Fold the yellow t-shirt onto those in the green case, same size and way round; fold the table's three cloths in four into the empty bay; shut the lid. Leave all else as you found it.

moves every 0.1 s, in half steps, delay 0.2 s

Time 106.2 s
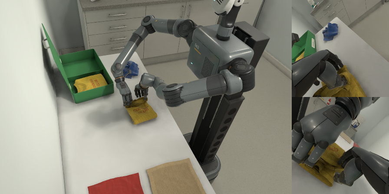C545 R487766506507599485543484411033t517522624i526571625m506571625r485572621e520667580 L513765519506599485542484411034t516479624i526428625m506428625r485427621e545673428

R485490529513500506500i500501500m500501500r500501500 L487490529513500506500e520542502
R488482526513500506500 L486482525513500506500e517534499
R491474516511500505500 L493474517511500505500e511520491
R496470507507502504500t500499500 L498470508507500504500e502504486
R498470501 L500470500e499494483
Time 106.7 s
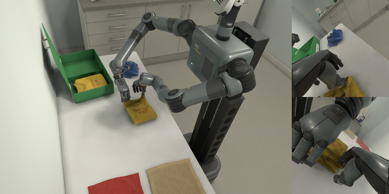C545 R483764515502600497543496410037t517520624i526574625m506574625r485574621e520662582 L509764527502600496543496410037t516480624i526427625m506426625r485426621e550684429

R497468497502504501500t500499500i500501500m500501500r500501500 L502470499502500501500t500501500i500499500m500499500e494488486
R495468494 L506468495
R494466492501504498500t500498500i500502500m500501500r500501500 L509466492r500499500
R494466492i500501500m500501500r500501500 L510466488
R497470491500502500500i500501500r500501500 L510470486
